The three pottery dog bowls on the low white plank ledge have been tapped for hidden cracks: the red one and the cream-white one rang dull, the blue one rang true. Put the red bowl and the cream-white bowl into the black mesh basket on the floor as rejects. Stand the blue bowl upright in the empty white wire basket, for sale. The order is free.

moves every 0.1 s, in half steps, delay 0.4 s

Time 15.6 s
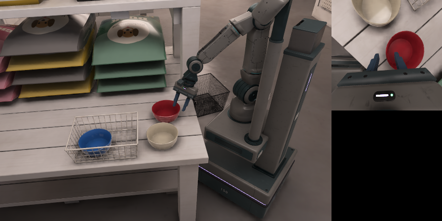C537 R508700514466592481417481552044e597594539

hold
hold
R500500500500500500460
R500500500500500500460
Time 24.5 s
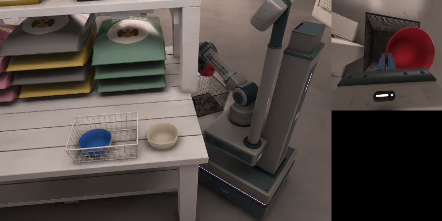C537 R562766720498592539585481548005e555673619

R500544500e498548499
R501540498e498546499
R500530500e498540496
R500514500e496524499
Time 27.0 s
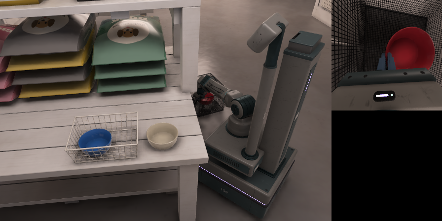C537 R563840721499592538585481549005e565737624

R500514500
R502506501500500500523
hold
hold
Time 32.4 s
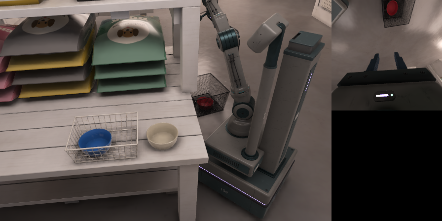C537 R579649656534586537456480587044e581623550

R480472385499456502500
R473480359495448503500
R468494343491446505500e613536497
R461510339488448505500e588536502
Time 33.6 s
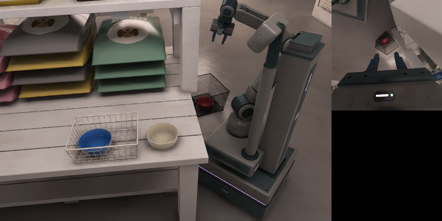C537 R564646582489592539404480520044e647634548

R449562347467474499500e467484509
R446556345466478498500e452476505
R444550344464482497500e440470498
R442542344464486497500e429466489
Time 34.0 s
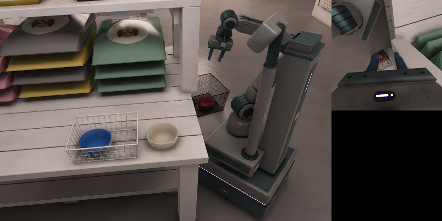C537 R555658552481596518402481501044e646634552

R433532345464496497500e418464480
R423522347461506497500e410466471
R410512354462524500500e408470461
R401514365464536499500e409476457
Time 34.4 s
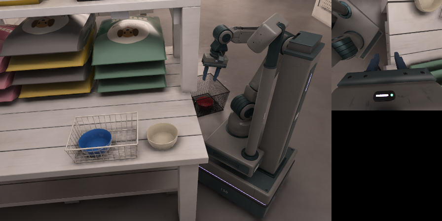C537 R544669523481598494402481490044e636629551

R398536378470542502500e407480455
R401564393476538501500
R418584417483530502500
R434590441489522501500
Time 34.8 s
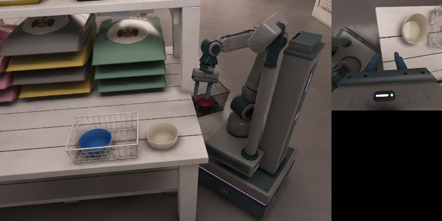C537 R529673494480594473402480502044e618623545

R457576467493514502500
R473556483
R487530494
hold
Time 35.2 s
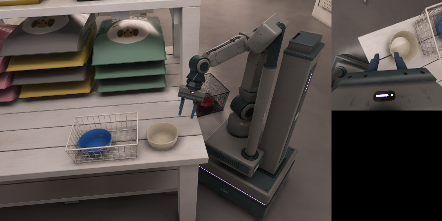C537 R512686475472590466405481526044e602621537

hold
R498502499
R492518494
R486536489
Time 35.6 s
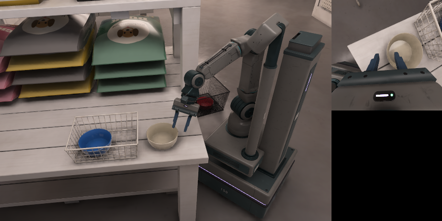C537 R507695471470589466407481531044e598621536

R482556488
R483562489
R485558493
R490542497
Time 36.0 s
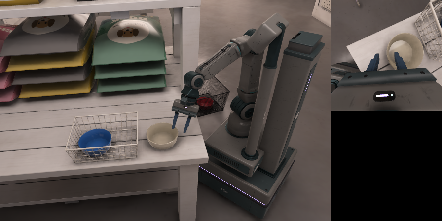C537 R506697471470589465407481531044e595621534

R494522501
hold
hold
R500500500500500500460
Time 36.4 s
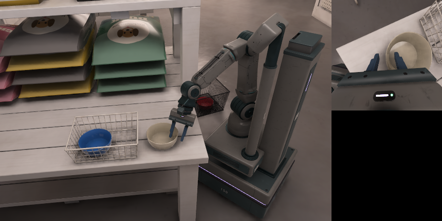C537 R503709469470589465407481531044e588622532

R500500500500500500460
R500500500500500500473
hold
R500496500
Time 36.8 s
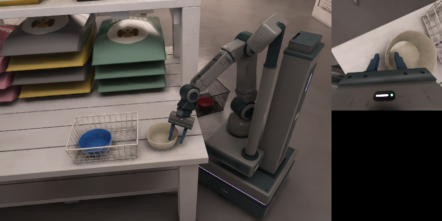C537 R502710469470589465407481531042e588622532

R500480500
R500458500
R500430500
R502416501
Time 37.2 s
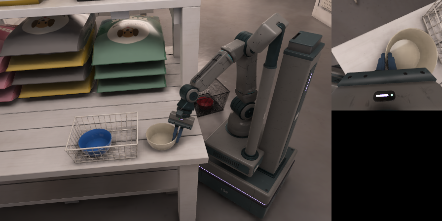C537 R502711469471589465407481531007e588622532

R500422503
R499442502
R500468500
R500486500
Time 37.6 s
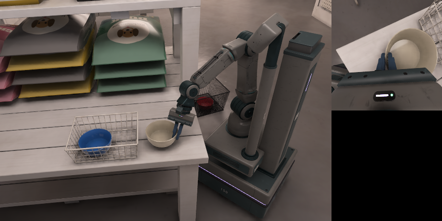C537 R502701469471589465407482531007e592621533

hold
hold
hold
R517492514499498504500
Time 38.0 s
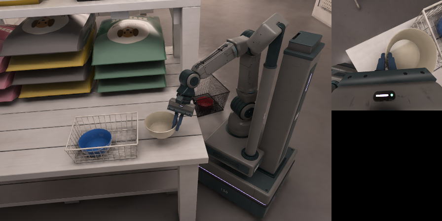C537 R503692469471589465407482531007e594621534

R537486530496494505500
R562476553493490505500
R578474566493488502500
R592468577492488504500e612514553
R597466584492486504500e617524559
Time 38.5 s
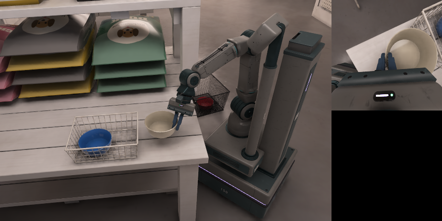C537 R504691470470589464407481530007e598621536

R600464589490486502500e617534562
R599464591490486502500
R597464593490488502500
R596466594492490504500e606558550
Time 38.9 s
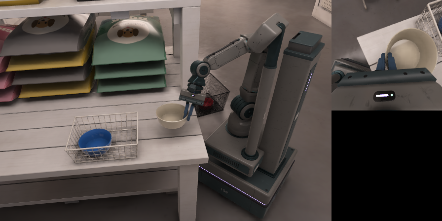C537 R520686484472586457405481524007e620623545

R594466597492490504500e597562548
R592466599490492502500e590568545
R588466601492494501500e582568536
R587466602493496502500e573570531
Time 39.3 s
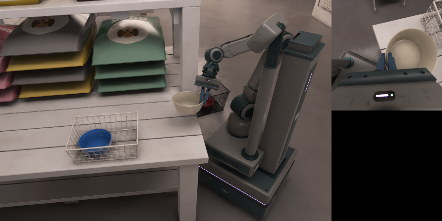C537 R540679502475582449403482517007e642633556

R583466607493498502500e564566526
R581466610493500502500e555562521
R574468612493504502500e544556518
R567470617494508501500e536548516
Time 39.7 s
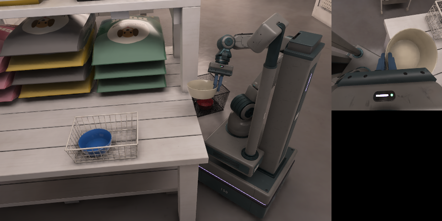C537 R558673521477578442403482513007e659647564

R559472623494514501500e525538513
R551472627496518502500e517528511
R537476631497526500500e509518508
R521480636499534502500e499504507
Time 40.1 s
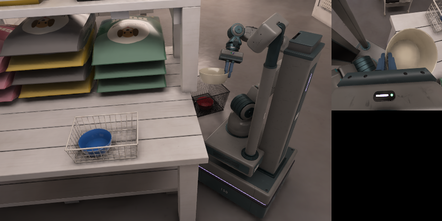C537 R574667542476575438403482515007e669658568

R500488636500546500500e492490501
R481494634503552500500e485478496
R461502620505558497500e479468491
R448506608505560497500e474462484
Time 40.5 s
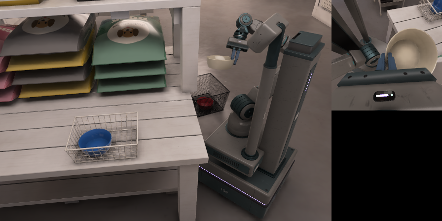C537 R584662568467573440406483530007e671662569

R440512593505560497500e473458476
R436516585505560497500e467454471
R431520575504560495500e463448467
R429524568504560495500e457446465
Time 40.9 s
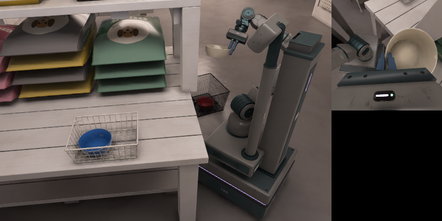C537 R580662593450574455422483561007e668657568

R430526564504560495500e451442462
R431530560504560495500e442442460
R432532558504560495500e432442460
R436536556504560495500e422442460
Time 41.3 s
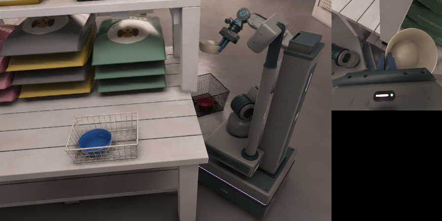C537 R567666609439576479452485586007e661647562

R442540556503560497500e416444460
R446544554501560498500e408446464
R453550555501560498500e401452466
R460554555503560500500e396456469
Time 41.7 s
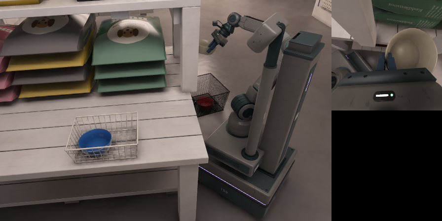C537 R554672621439579505489485598007e648636554

R472560557503560503500e392464474
R480566559505560504500e387470480
R494576565506560505500e382478489
R503582569506560505500e375484501
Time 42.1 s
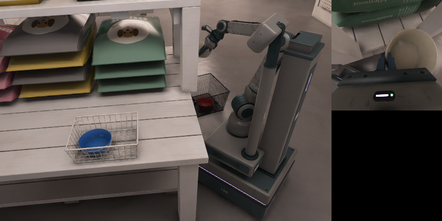C537 R544682631447580528528485595007e630626547

R515590577508558506500e358494513
R525594583508554506500e342506523
R539592591507546504500e351520543
R540578590507538501500
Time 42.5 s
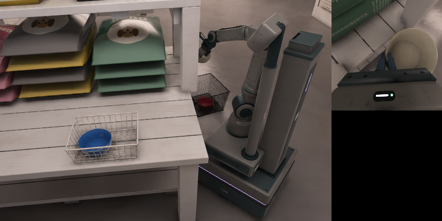C537 R541696643460578549564486575007e607621545

R542564581506530499500
R529546560503520500500
R516524537
R506510515501504498500
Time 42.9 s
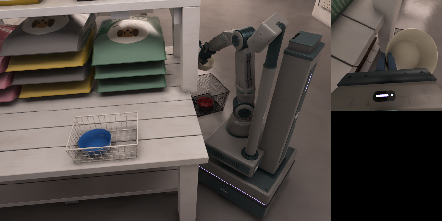C537 R547714659476574562586487549007e581624553

hold
hold
R502500501501500496500
hold
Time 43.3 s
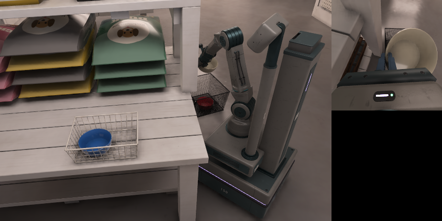C537 R552722669483574565591487538007e576627561

hold
hold
hold
R505512517
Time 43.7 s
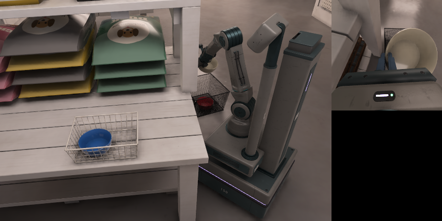C537 R552722669484574566591486538007e575627561

R509528533500500497500
R517548558495500496500
R517558571494500495500
R521568582494502495500
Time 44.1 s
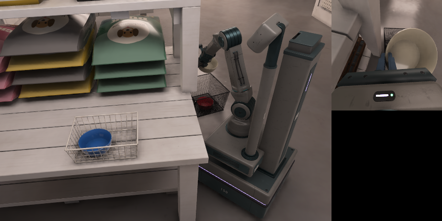C537 R552723670484574566591486538007e575627562

R520572583493502496500
R521574585493502496500
R520576583494502495500
R517576581494502495500
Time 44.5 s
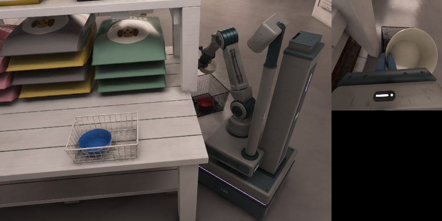C537 R555734683486577562591486538007e574634579

R515576579491504495500
R515578579491504495500
R512582577492504494500
R510588570491506492500
